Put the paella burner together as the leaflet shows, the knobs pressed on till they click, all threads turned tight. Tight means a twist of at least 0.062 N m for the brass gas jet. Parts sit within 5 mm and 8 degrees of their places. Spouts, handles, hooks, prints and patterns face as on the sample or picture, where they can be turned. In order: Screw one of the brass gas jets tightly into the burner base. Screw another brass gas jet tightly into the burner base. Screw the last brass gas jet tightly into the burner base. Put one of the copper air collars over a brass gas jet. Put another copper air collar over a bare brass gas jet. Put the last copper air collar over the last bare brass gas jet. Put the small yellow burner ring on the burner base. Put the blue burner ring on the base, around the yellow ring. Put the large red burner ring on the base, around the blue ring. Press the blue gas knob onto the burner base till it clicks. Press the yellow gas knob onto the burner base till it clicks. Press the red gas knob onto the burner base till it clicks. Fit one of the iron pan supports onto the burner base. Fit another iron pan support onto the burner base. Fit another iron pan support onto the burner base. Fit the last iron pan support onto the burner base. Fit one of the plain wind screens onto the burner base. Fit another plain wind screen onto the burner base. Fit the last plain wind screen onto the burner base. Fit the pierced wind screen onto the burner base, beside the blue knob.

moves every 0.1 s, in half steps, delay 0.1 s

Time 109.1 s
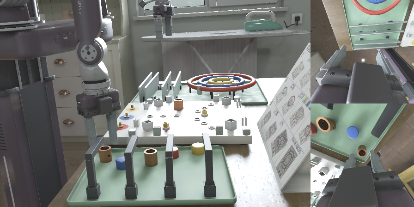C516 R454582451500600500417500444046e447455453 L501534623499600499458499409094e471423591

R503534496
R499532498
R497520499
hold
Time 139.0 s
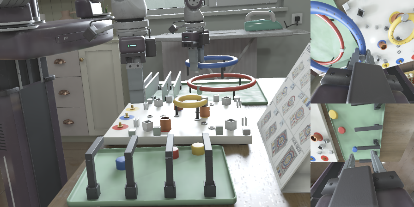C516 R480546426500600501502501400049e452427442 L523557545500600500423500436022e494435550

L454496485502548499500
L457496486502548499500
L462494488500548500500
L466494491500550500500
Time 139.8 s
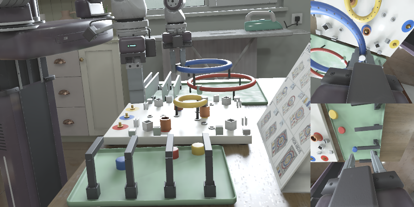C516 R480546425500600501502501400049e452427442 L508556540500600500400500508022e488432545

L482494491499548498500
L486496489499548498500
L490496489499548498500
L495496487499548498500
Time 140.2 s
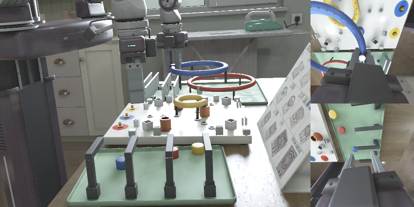C516 R480546425500600501502501400049e452427442 L505556537499600500411499546022e487431544

L497496486499548498500
L501498484499548498500
L503502480499548498500
L504512478498548496500
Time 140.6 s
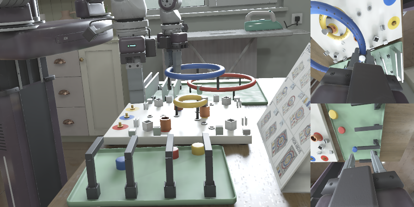C516 R480546425500600501502501400049e452427442 L505556534499600501435499576022e487432541

L506526477496546497500
L507548478497540499500
L506564481497532499500
L503560489496518497500
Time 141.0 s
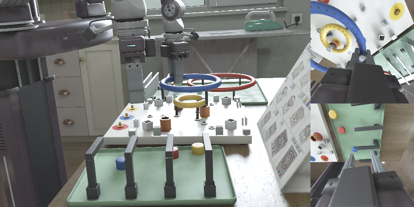C516 R480546425500600501502501400049e452427442 L507567529498600500462499593022e492441536

L502542495
L499518498499500498500
L500500500499500498500
hold
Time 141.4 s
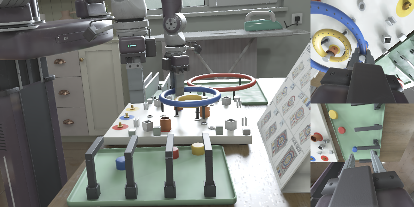C516 R480546425500600501502501400049e452427442 L507573528499600500465500594022e495447534

L497496499
L497498499497500499500
L498500501
L501502502499498498500
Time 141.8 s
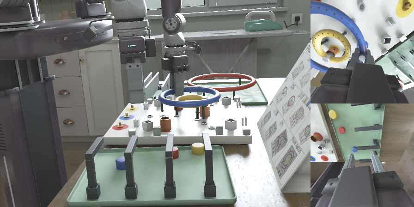C516 R480546425500600501502501400049e452427442 L507573528499600499465500594022e494447535

L500508500
L500512500
L500512500
L500508500
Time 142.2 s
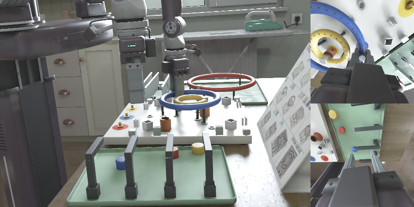C516 R480546425500600501502501400049e452427442 L507577529499600500464500593022e496450534

L499502498
hold
hold
hold
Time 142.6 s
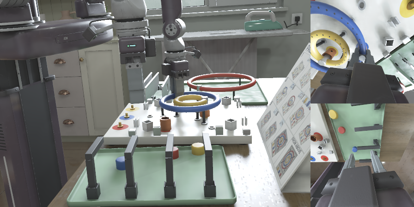C516 R480546425500600501502501400049e452427442 L507577529499600500464500593022e496451534

L502498499500500500510
L500498500500500500507
L500496500
L498482501
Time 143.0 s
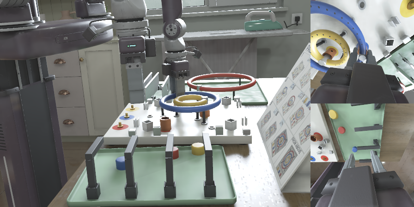C516 R480546425500600501502501400049e452427442 L507577528499600500464500593029e496451534

L498462501
L502438504500492500500
L511424508500480500500
L530438518500454500500
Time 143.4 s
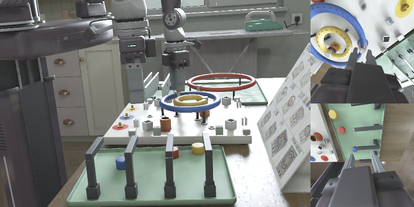C516 R480546425500600501502501400049e452427442 L508565529500600500457500590029e492440537

L547468530500426500500
L557492536500412500500
L561504536500408500508
L560508537500408500500
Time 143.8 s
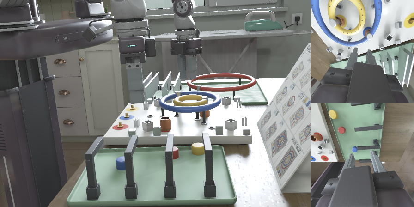C516 R480546425500600501502501400049e452427442 L520562536500600499413500549037e496439543

L557508536500408500500
L557508536500408500500
L557508536500408500500
L559508535502408499500
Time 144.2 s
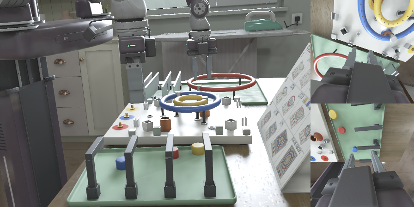C516 R480546425500600501502501400049e452427442 L533564543499600499402499481037e502444549

L559508535502408499500
L558508533499408498500
L556508534499408498500
L556508534500410500500
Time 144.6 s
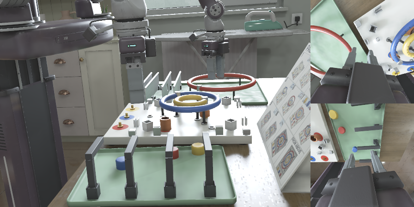C516 R480546425500600501502501400049e452427442 L546566551500600500438500422037e508450554

L555508532502412499500
L547508530508422498500
L536508526512440498500
L529508521513450500500
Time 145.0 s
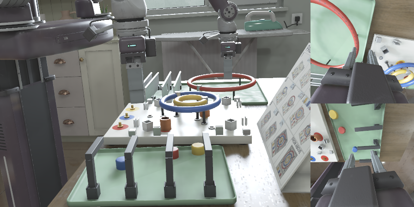C516 R480546426500600501502501400049e452427442 L557569557499600505491505401037e512458556

L525510518515456499500
L518516513512468498500
L509518509508480498500
L503510505504490498500
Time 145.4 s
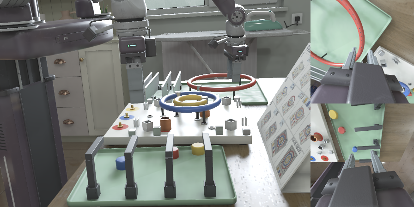C516 R480546426500600501502501400049e452427442 L561572561496599513516513402037e515465555

hold
hold
hold
L498512501
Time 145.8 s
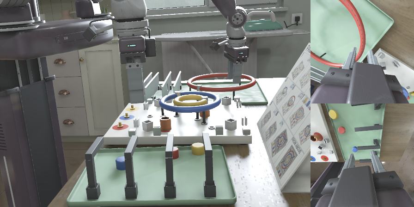C516 R480546426500600501502501400049e452427442 L562573561497599513518514403037e515465555

L500528504
L499538507
L497542508
L497546506
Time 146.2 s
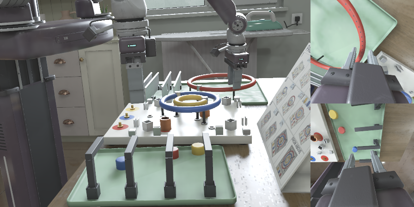C516 R480546426500600501502501400049e452427442 L562581562497599513517514402037e516472556

L497544506
L497538506
L497532504
L498518501
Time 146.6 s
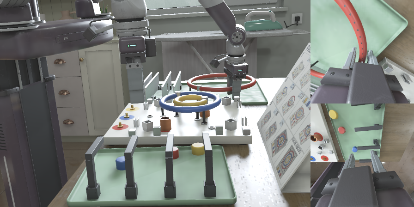C516 R480546426500600501502501400049e452427442 L562590563497599513517514402037e517480557

L498504501
hold
L497498499500500500464
L497498499
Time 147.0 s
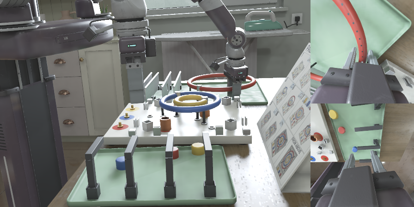C516 R480546426500600501502501400049e452427442 L562591564497599513517514402028e517481557

hold
hold
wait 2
L498482501
L497462499
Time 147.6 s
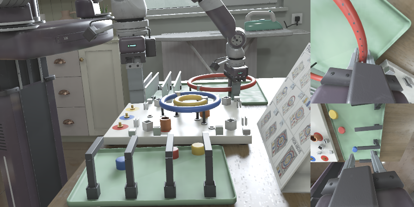C516 R480546426500600501502501400049e452427442 L561591563497599513517513402022e517480557

L498434501
L496412497
L489404479
L480410456504498503500
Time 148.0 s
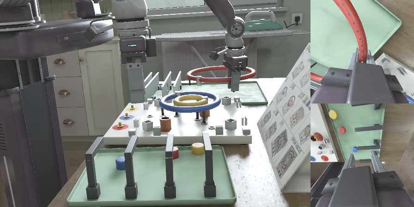C516 R480546426500600501502501400049e452427442 L561576563498599512518512402022e515465556

L470432434504496503500
L466456416503496501500
L460472406503496501500
L457482403504496503500
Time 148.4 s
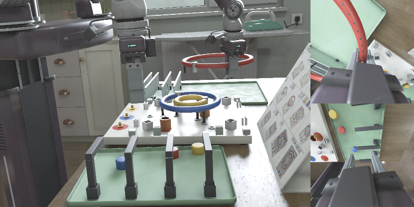C516 R480546426500600501502501400049e452427442 L555564547497599512522512403022e510454546

L457486403504496503500
L457488403503496501500
L456488401503496501500
L457488403503496501500
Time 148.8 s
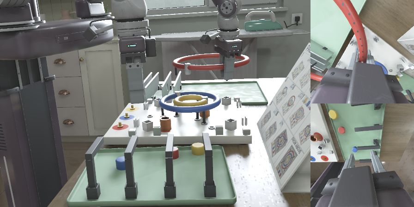C516 R480546425500600501502501400049e452427442 L546562526496599513526513404022e505452533

L459486404501496502500
L458486402502496504500
L456488401504496503500
L454492402503496501500
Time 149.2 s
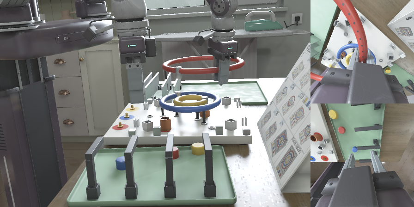C516 R480546425500600501502501400049e452427442 L538560505495599513530514406022e499452521

L457496403503496501500
L458506407503496501500
L464530422501496502500
L472550442501498502500
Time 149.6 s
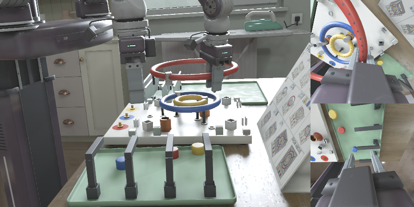C516 R480546425500600501502501400049e452427442 L529562485495599514535515407022e494458510

L484558470
L493556490
L496546502503500501500
L497534504
